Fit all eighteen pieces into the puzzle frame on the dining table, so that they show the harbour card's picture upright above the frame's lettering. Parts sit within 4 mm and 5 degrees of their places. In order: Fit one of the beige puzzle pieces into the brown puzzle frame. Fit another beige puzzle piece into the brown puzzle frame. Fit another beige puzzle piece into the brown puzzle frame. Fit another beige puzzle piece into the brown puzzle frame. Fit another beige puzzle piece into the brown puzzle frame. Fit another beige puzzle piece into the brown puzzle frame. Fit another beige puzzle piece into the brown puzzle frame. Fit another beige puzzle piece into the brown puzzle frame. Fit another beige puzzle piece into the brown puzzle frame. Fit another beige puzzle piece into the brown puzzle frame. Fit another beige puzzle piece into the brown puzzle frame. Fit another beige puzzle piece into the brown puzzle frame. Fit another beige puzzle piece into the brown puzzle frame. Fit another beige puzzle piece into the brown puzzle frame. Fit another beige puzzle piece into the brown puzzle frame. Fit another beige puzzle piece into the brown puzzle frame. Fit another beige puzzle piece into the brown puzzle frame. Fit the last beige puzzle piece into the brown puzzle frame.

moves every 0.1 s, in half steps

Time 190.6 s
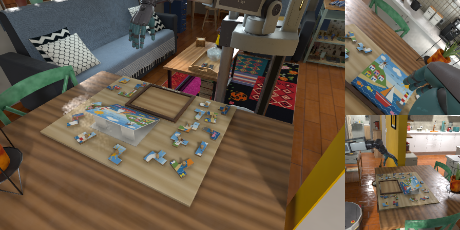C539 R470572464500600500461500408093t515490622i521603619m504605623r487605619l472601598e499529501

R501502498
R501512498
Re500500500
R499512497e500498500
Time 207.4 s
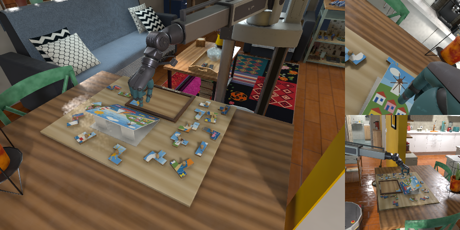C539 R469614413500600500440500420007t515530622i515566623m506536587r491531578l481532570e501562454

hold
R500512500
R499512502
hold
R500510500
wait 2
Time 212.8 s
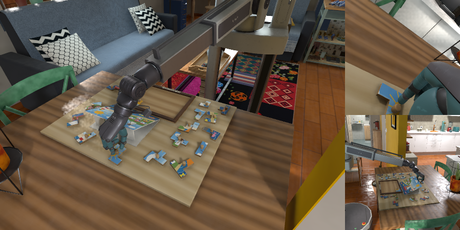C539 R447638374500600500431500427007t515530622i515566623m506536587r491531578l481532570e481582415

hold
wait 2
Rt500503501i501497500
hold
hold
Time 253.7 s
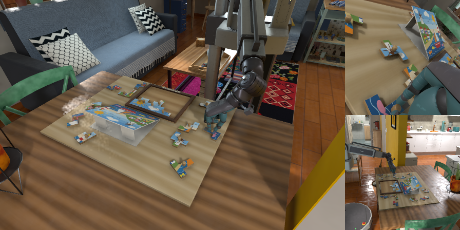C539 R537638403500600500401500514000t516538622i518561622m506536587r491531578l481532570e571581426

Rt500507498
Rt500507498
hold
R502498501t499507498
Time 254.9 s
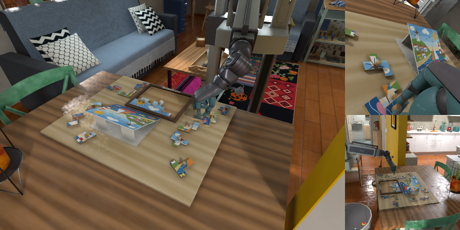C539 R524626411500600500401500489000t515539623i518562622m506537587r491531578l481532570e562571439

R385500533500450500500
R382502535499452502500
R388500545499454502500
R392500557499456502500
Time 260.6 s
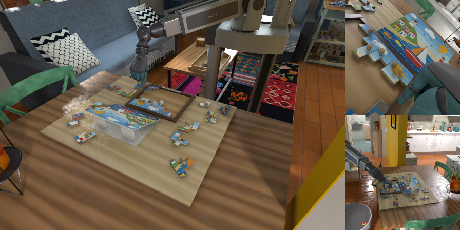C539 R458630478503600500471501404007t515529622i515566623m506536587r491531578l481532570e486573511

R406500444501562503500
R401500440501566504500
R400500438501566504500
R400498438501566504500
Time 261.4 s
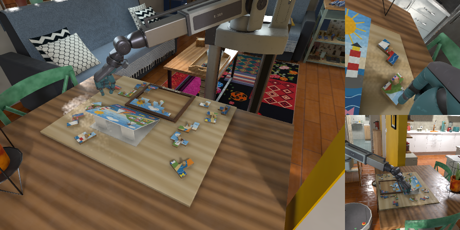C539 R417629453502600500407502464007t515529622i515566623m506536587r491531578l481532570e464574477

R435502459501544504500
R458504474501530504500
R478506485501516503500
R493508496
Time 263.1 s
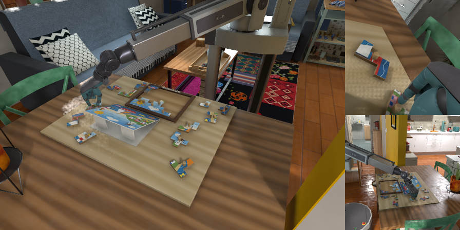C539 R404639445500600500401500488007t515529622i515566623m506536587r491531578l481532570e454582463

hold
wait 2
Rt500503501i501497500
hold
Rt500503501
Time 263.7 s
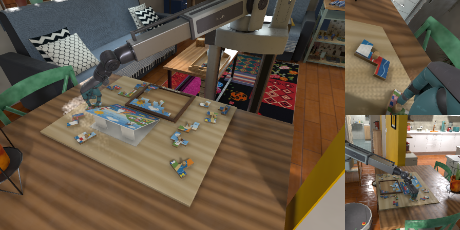C539 R404639445500600500401500488003t515532623i516564623m506536587r491531578l481532570e454583463

Rt501505500i501497500
Rt501506499
Rt501506499i501497500
Rt501505499i501497499
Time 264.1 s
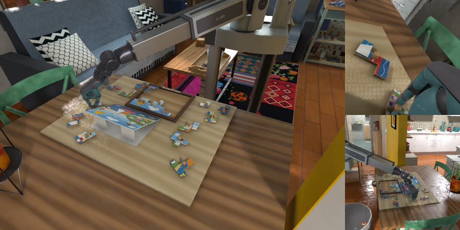C539 R404639445500600500401500488000t516537622i517561622m506536587r491531578l481532570e454583463

Rt501506499
Rt500506499i501498500
Rt500507498
Rt500507498
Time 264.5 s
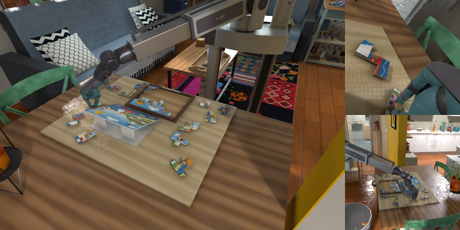C539 R404639445500600500401500488000t516539622i518563623m506536587r491531578l481532570e454583463

Rt499506498
R504498501
R502488501
R502474501
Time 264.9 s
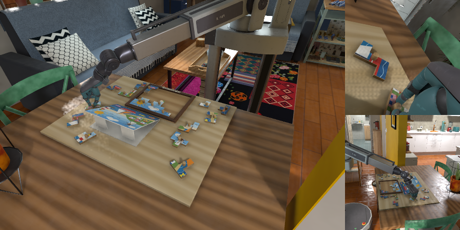C539 R404637445500600500401500488000t515540622i518562623m506537587r491531578l481532570e454582463

R508458502500494500500
R520450502500486500500
R539454502500474500500
R558466503500460500500
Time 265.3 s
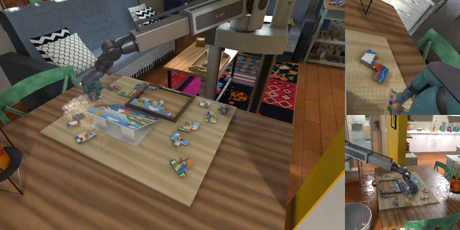C539 R409628445500600500403500474000t515540622i518562623m506537587r491531578l481532570e457574466

R574478504500446500500
R587490504500438500500
R593496504500434500500
R595498504500430500500
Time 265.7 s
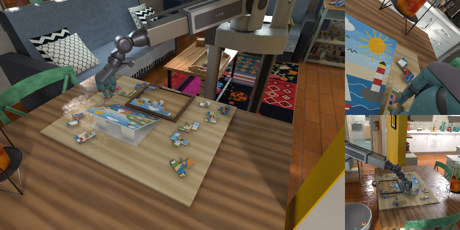C539 R425626445499600501420500440000t515540622i518562623m506537587r491531578l481532570e469571475

R595500504499430497500
R593502504499432497500
R593504504499432497500
R596504502501430498500
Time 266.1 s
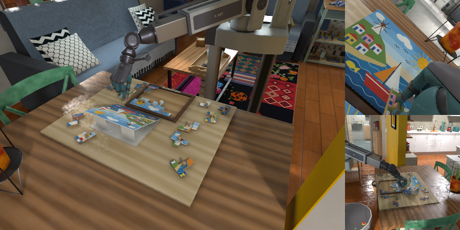C539 R446626446499600500464500407000t515540622i518562623m506537587r491531578l481532570e476571483

R596504502501432498500
R596504502501432496500
R596504502501430496500
R596504502501430498500
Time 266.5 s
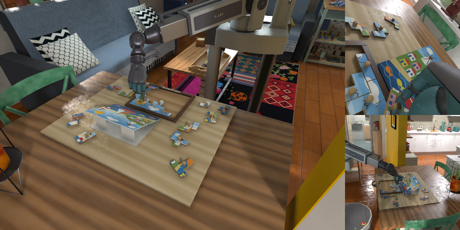C539 R466626446499600500513500401000t515540622i518562623m506537587r491531578l481532570e482571484

R595504504501432498500
R593504504501432496500
R591502503501434496500
R585502501501438496500
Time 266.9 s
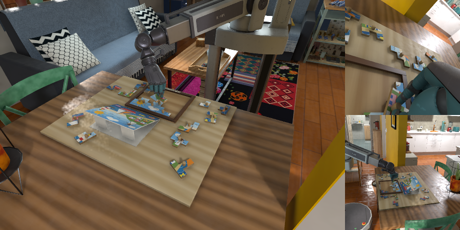C539 R484626447499600500557500418000t515540622i518562623m506537587r491531578l481532570e488571480

R573506502501446498500
R554510502501460498500
R535520502501476498500
R516528503501490498500
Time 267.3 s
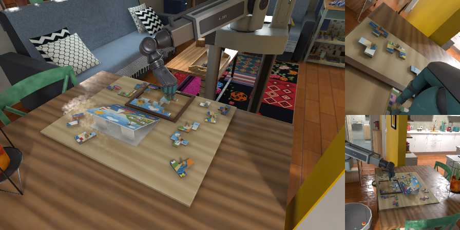C539 R494628447499600499575500434000t515540622i518562623m506537587r491531578l481532570e493573475

R506528502
R502524501
R502514501
hold
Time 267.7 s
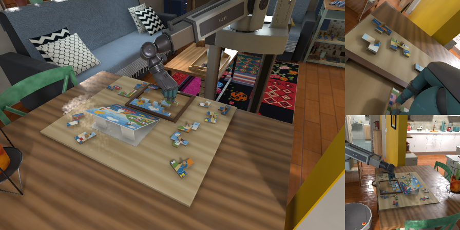C539 R494633447500600499576499435000t515540622i518562623m506537587r491531578l481532570e493577475

hold
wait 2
R502506501497494501500
R503510499496488501500
R503512499
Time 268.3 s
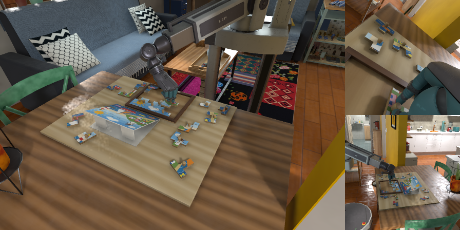C539 R494634447500600497579498438000t515540622i518562623m506537587r491531578l481532570e492578475

R502512501
R502512501
R500510500
R500506500
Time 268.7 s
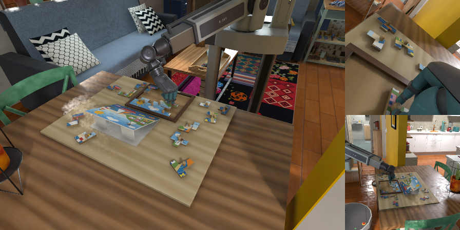C539 R494636447500600497579498439000t515540622i518562623m506537587r491531578l481532570e491580474

R500504500
R502504501
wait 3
Rt499500500i500498500
Rt500501500i500499500
Rt500499500i500501500
hold
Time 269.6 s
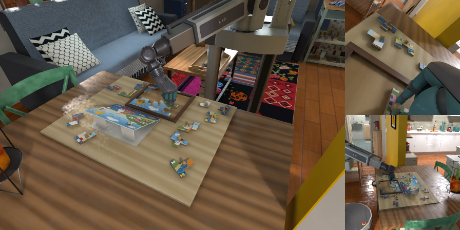C539 R494637447500600497579498439000t515538623i518563623m506536587r491531578l481532570e491580474

Rt500499499i500502500
hold
Rt500495500i500505501
Rt500491500i498504500
Ri498502500
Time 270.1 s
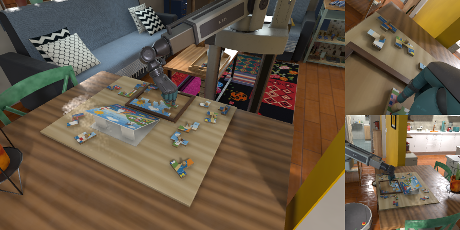C539 R494637447500600497579498439005t515532622i517568623m506536587r491531578l481532570e491580474

Ri498499500
R502496501i499498500
R502488501
R503478499
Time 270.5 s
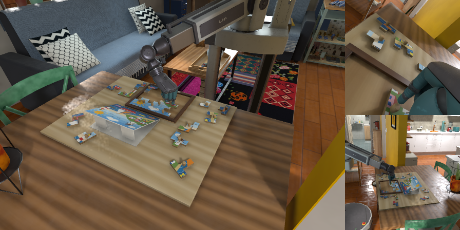C539 R494635447500600498579498439007t515529622i516566623m506536587r491531578l481532570e491579474

R504470493500498500500
R505468476500496500500
R509476452500494500500
R510488428502490501500
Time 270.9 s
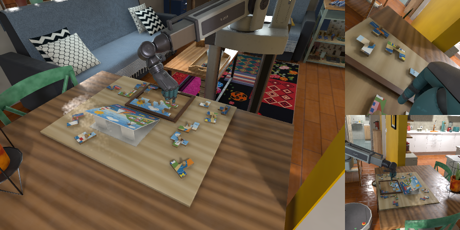C539 R495629440500600498581499441007t515529622i516566623m506536587r491531578l481532570e491574469

R513496404502488501500
R515500390500486500500
R516500381500486500500
R516500381500484500500
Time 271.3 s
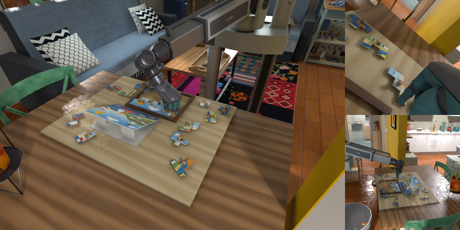C539 R497629417500600500587500450007t515529622i516566623m506536587r491531578l481532570e491574447

R517500379500484500500
R517500386498486499500
R514500400497488501500
R511502424499490502500
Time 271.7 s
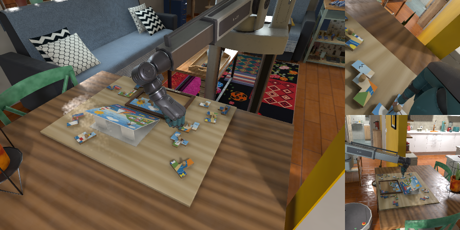C539 R500629394500600500591500459007t515529622i516566623m506536587r491531578l481532570e490574423

R507504452
R504506474498498499500
R503506490
R503506499
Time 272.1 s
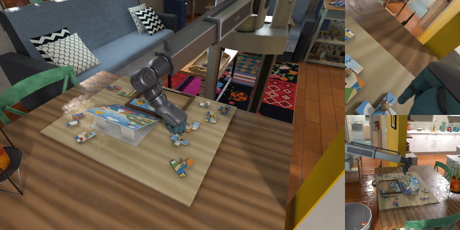C539 R500630389500600500592500461007t515529622i516566623m506536587r491531578l481532570e490575415

hold
hold
hold
R509514505
R517524507
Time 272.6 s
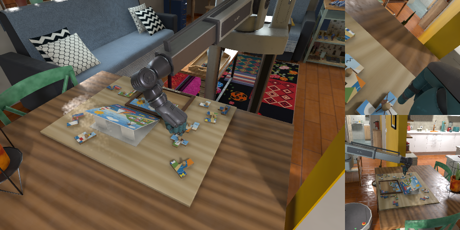C539 R500631389500600500592500461007t515529622i516566623m506536587r491531578l481532570e491577416

R517530507
R511528505
R506524502
R504516501
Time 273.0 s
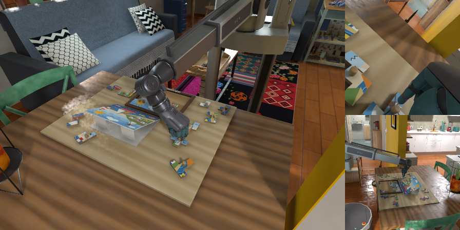C539 R503637390500600500592500461007t515529622i516566623m506536587r491531578l481532570e493581416

R502508501
hold
hold
Rt500504501i501497500
Rt499503501
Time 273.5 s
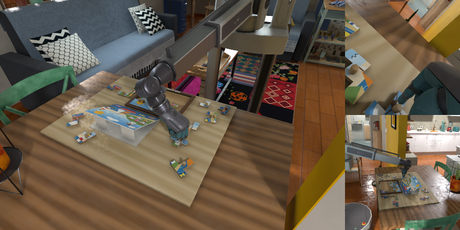C539 R503638390500600500592500461006t515530622i516565623m506536587r491531578l481532570e493582416

Rt500504501
Rt500505500i501497500
Rt501506499
Rt501506499i501497500
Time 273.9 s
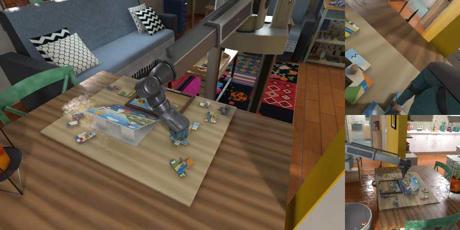C539 R503638390500600500592500461000t515536623i517562622m506536587r491531578l481532570e493582416

Rt501505499i501497500
Rt501506499
Rt501507498
Rt500507498
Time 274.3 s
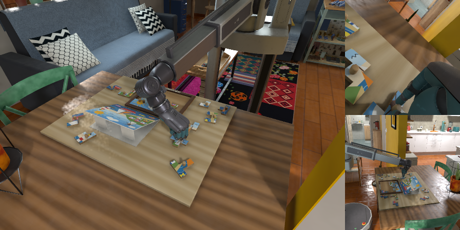C539 R503638390500600500592500461000t516538623i518561622m506536587r491531578l481532570e493582416

Rt500507498
hold
Rt499507498i501497499
R502490501
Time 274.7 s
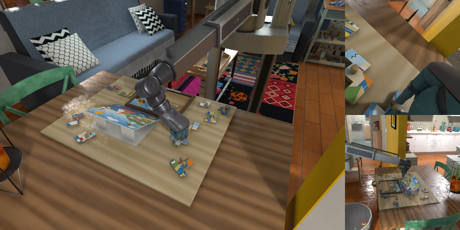C539 R503638390500600500592500461000t515539622i518562622m506536587r491531578l481532570e493582416

R504476501
R503460503500504500500
R502454507500512500500
R500458513500526500500
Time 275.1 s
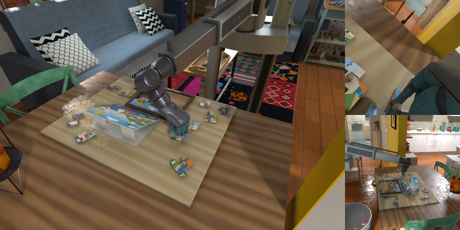C539 R503631391500600500590500457000t515540622i519562622m506537587r491531578l481532570e493576418

R500468519500538500500
R498482527500552500500
R497494530500562500500
R496500532500566500500
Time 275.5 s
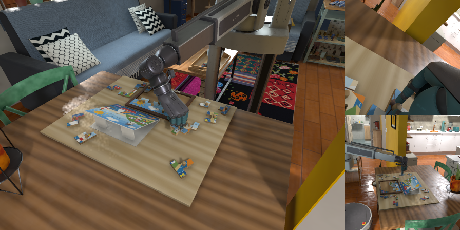C539 R502626396500600501570500429000t515540622i519562622m506537587r491531578l481532570e497572431

R496500532497566501500
R498500533497566501500
R498502533499566502500
R498502533499566502500
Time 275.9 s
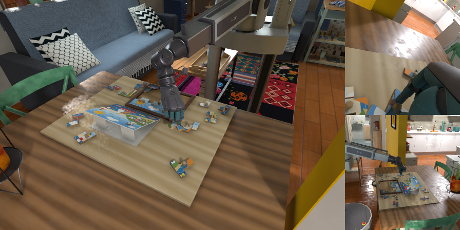C539 R501626401501600500535500406000t515540622i519562622m506537587r491531578l481532570e507571445

R498502533499566502500
R496500532499566502500
R496500532499566502500
R499500531499566502500
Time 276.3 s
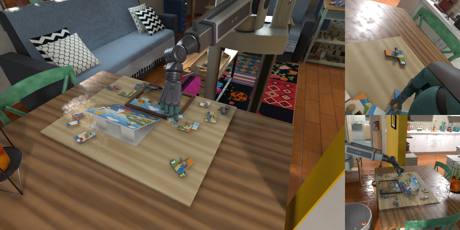C539 R499626409501600500481500402000t515540622i519562622m506537587r491531578l481532570e518571455

R499502531500566500500
R499502531502566501500
R497500530501566503500
R496500528501566503500
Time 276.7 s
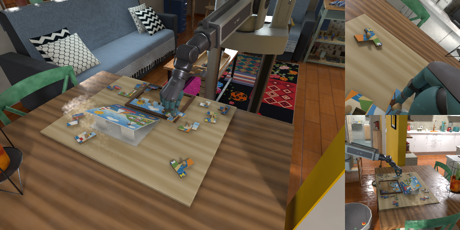C539 R498626415501600500438500421000t515540622i519562622m506537587r491531578l481532570e529571458

R496502528501566503500
R496502528501566503500
R497500530501568503500
R499502531502568501500
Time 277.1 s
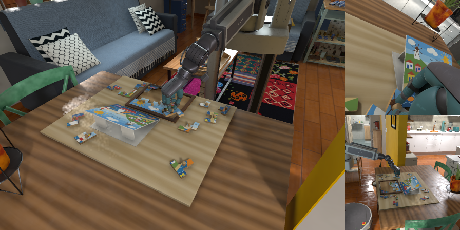C539 R497626421501600499409500459000t515540622i519562622m506537587r491531578l481532570e536571456

R498502533502566501500
R498502535502566501500
R498500533502566501500
R499502531504564501500
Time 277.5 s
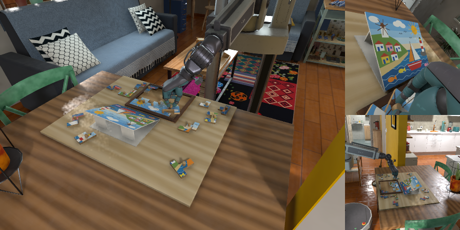C539 R496626428500600499400501506000t515540622i519562622m506537587r491531578l481532570e538571451

R497502529504560501500
R499504523502550501500
R499508516502536501500
R501518511503522499500
